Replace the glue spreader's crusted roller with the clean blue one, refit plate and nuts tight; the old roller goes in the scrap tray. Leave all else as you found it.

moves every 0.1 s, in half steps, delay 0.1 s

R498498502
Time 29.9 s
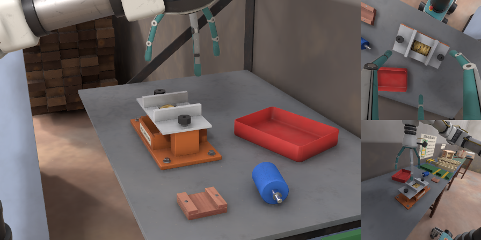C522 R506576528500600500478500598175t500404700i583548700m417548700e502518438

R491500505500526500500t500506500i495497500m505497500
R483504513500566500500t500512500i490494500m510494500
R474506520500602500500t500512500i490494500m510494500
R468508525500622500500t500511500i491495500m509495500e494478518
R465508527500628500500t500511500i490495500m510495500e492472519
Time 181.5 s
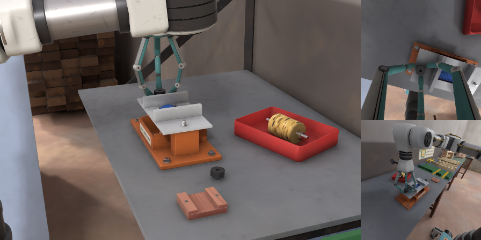C522 R488600541500600500518500402037t500475700i522512700m478513700e503530451

hold
hold
Rt500503500i497498500m502498500
R496498502500502500500t500505500i495497500m504497500
R496498502500504500500t500505500m504497500
R498498502500508500500t500505500i495497500m505498500
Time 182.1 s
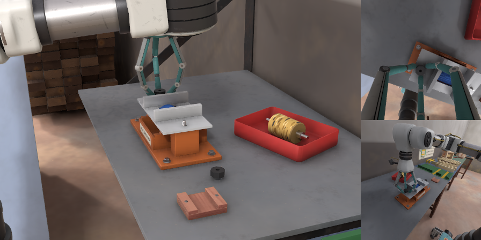C522 R488600541500600500520500402029t500479700i517510700m481510700e503530451

R498498502500520500500t500501500i495497500m505498500
R498498500500536498500i499499500m505498500
R498498500500572498500t500504499i495497498m504498499
R498498502500608500500t500512497i487493495m511493496e500492496
R498498502500634500500t500515495i483492493m514491494
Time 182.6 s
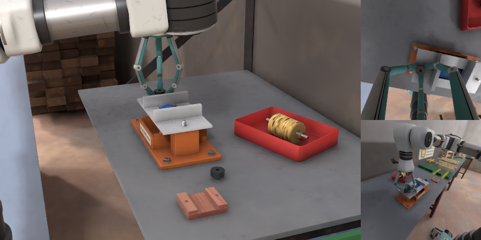C522 R488600541500600500486500401024t500481700i516508700m484510700e503530451

R498498502500646500500t500513496
R498498502500648500500t500513496i483492494m515490494e498484498
R496498502500650500500t500514495i481491493m518488492
R496498502500650500500t500515495i479490492m519487492
R496498502500650500500t500516494i478489491m521486491e498484498
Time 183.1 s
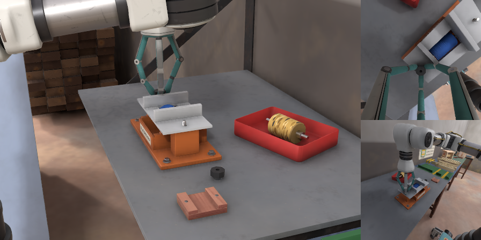C522 R488601541500600500408500461023t500483699i515508699m485510699e503527451

R498498502500650500500
R498498502500650500500t500516495m520486491e496476502
R498498502498650500500
R498498502500650500500
R498498502500650500500e496478502
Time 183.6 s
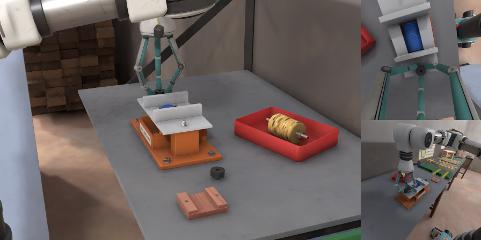C522 R488601541500600500420500561022t500483699i515508699m485510699e502522451

R498498502500644500500i477490491
R500498502500604500500
R500498502500558500500
R500498500500522500500t500513496i480492493m517487493
Rt500515495i478491492m519486491
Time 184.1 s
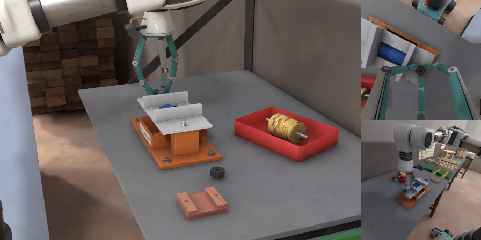C522 R488601541500600500475500597022t500483699i515508699m485509699e501519451

Ri477491491m520485491
hold
R500498502500512500500t500524491i467484485m531479484
R500498502500532500500t500532487i458479478m540475477
R500496502500554500500t500532486i457478477m541474476
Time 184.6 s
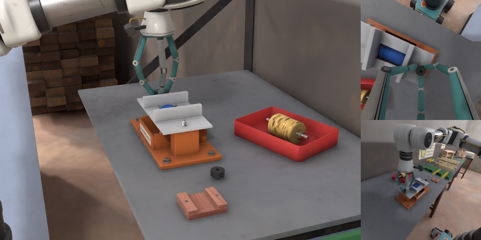C522 R488601541500600500482500598021t500483699i515508699m485509699e501519451

R500496502500566500500i457479477
R500496502500570500500e496484504
R500496502498572500500
R500496502498572500500
R500496502500572498500
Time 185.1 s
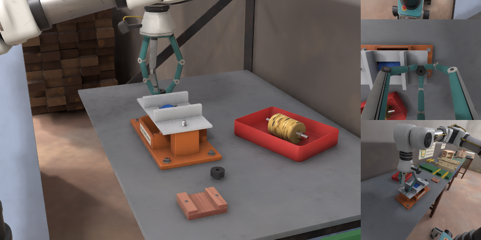C522 R488601541499600500529500596021t500484698i515508699m485510699e501517451

R500496500500572498500
R500496500500572498500
R500496500500572500500
R500496500500572500500t500531487i456480477m541473476e496486502
R500496500500572500500
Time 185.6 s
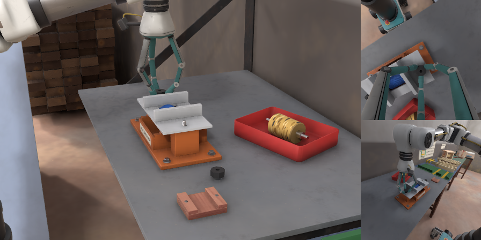C522 R488601542500600500572500570021t500484698i515508699m485510699e500515451

R500496500500572500500
R500496500500572500500
R500496500500572500500e496486500
R500496500498572500500
R500496500498572500500
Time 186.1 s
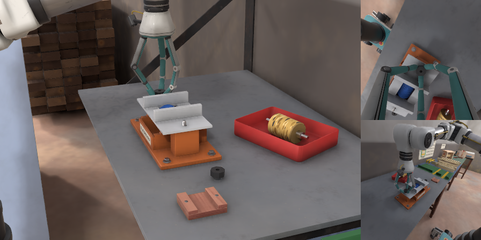C522 R488601542500600500597500526021t500484698i514508699m485509699e499511452

R500496498500558500500i456481477m540473476
R500496498500538500500
hold
hold
hold
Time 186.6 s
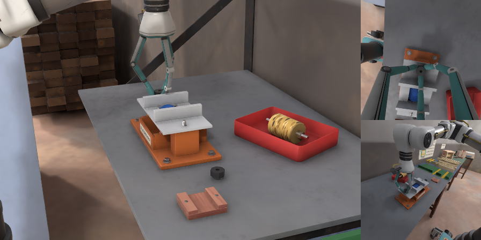C522 R488601542500600500600500499021t500484698i514509699m484509699e499510452

hold
R500496498500522500500e496490504
R500496498500544500500
R498496498500562500500t500531488m542474476
R498496498500568500500
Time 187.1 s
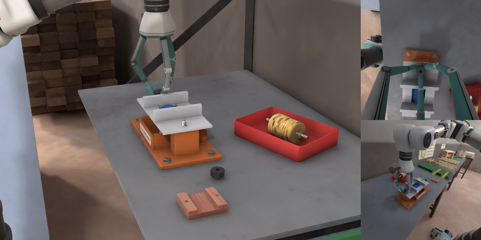C522 R488601542500600501598500481021t500484698i514509699m484509699e498508452

R498496498498570500500
R498496498498572500500
R498496498498572500500e491480505
R498496498500572500500
R498496498500572500500
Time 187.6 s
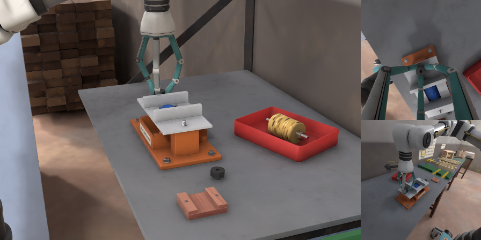C522 R488601542500600500577500436021t500484698i514509699m484509699e497504453

R498496498500568500500
R498496498500550500500
hold
R496496498
hold
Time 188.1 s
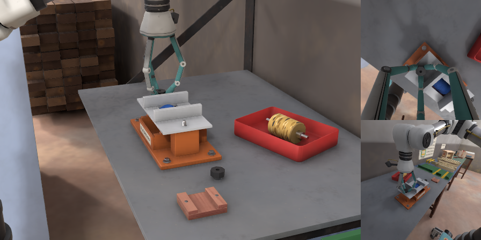C522 R488601542500600500553500415021t500483698i514509699m484509699e496502453

Ri457481477m543475475
hold
Rt500516495i477490491m523487490
R496496498500498500500t500499500i499500500m500499500
R496496498500496500500i501500500m499500500
Rt500499500i501501500m499501500
R496498500500488500500t500499500i501501500m499501500
R498498500500476500500t500499500i501502500m498501500
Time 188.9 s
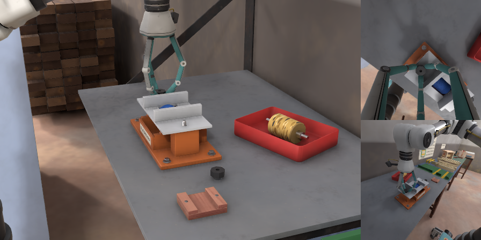C522 R488601542500600500555500416027t500480699i517510700m482510699e496502453

R498498500500448500500t500495500i505503500m496502500e504510498
R498498502500416500500t500494500
R496498502500388500500
R498498502500374500500t500499500
R498498500498368500500t500501500
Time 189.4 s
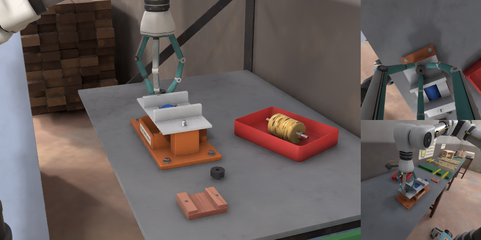C522 R488600541500600500591500459037t500474699i522513700m479510699e497506452

R498500500500366500500m499503500e510530497
R498500502500366500500m498504501
R498500502500366500500m497504501
R498500502500366500500
R498498502500366500500m499500500
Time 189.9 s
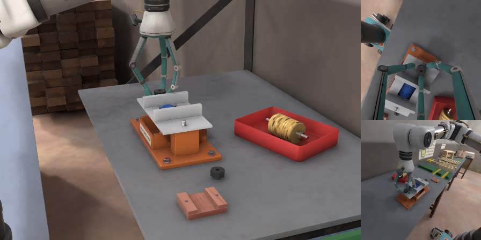C522 R488601541500600500587500550038t500475699i522513700m478513700e500513452

R498498502500366500500m500499500e508528497
R498498502500366500500
R498498502500388500500
R498498502500428500500
hold
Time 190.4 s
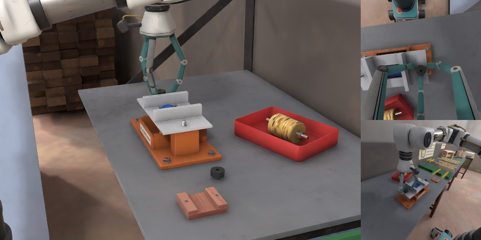C522 R488601541500600500522500598038t500475699i522513700m478513700e501518451

hold
hold
hold
Rt500502501i497498500m503499500
Rt500504501i495497500m505498500
Rt500505500m505497500
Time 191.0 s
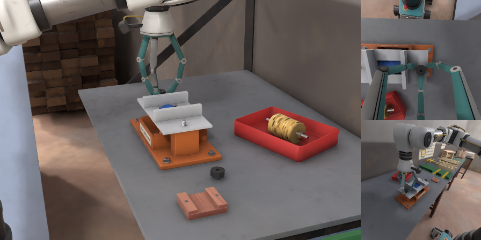C522 R488601541500600500517500599033t500477700i519511700m480512700e501518451

Rt500506500i495497500m504497500
Rt500506500i495497500m504497500
Rt500506500i499499500m501500500
Rt500512495i484491493m516491494
Rt500524489i469482484m531482485
R498498502500502498500t500534484i457475476m543475476
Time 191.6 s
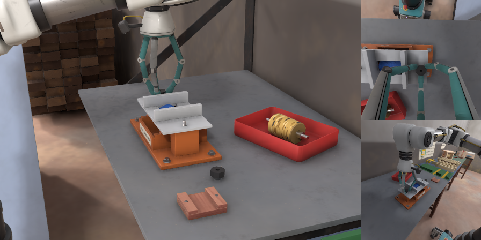C522 R488601541499600500517500598023t500483699i516509700m484510700e501518451

R500496502500520498500t500532486i458477477
R500496502500540500500e498490498
R500496502500556500500
R500496502500562500500i457480478m540474477
R498496502500564500500
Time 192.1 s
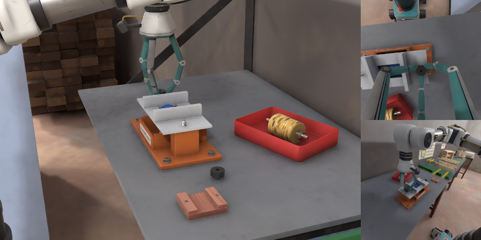C522 R488601541500600500538500593021t500484698i517505699m488511699e501516451

R496496502500564500500i454485478m535471479
R496496504500566500500i452488477m533468479
R496496504500566500500i450491477m530466479e496486504
R495496506500566500500i449493477m529464479
R495496506500566500500i448494477
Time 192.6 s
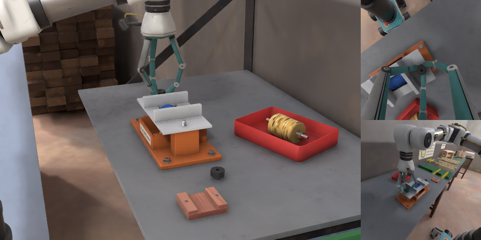C522 R488601541500600500574500567021t500484698i519501699m492514698e500514451

R495496506500566500500t501530487i448495477m529462478
R497496506500564500500i447496477
R498496502500546498500
hold
R500496500
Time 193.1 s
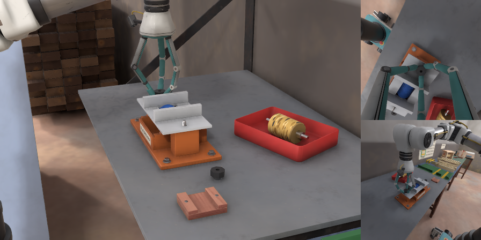C522 R488601542500600500595500532021t500484698i516507699m485510699e499512452

R500496500500504500500
hold
hold
R500496500500524500500e496488502
R500496500498546500500t501530488i450492477m534465477
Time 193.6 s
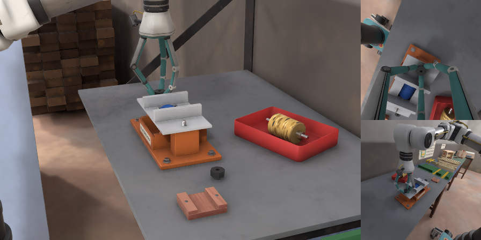C522 R488601542500600501596500528021t500484698i516507699m486510699e499512451

R500496500498564500500
R500496500500570500500t501530488i449493476
R500496500500574500500
R500496500500570500500
R500496500500552500500t501530488i448496476m533462477
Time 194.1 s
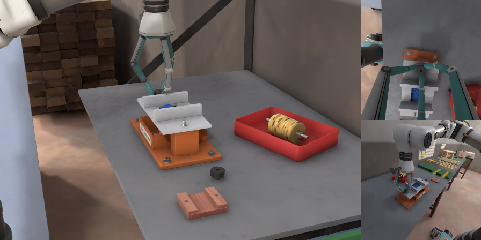C522 R488601541500600500599500484021t500484698i517505699m487512699e498509452

hold
R500496500500514500500t501529488i446499476m530459476
Rt501529488i445501476m529458476
Rt501529488i445502476
Rt501529488m528457476
Rt501515495i472494490m517479490
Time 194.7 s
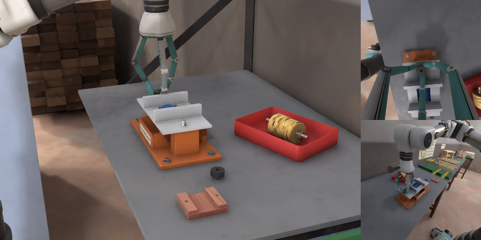C522 R488601541500600500596500472021t500484698i518503699m489512699e498508452

Rt500501500i500500501m500500501
R500496502t500499500i501500500m499500500
Rt500499500i500502500m498500500
Rt500499499i500503499m497500499
Rt500499500i501503500m497500500
Rt500497500i503504500m496501500
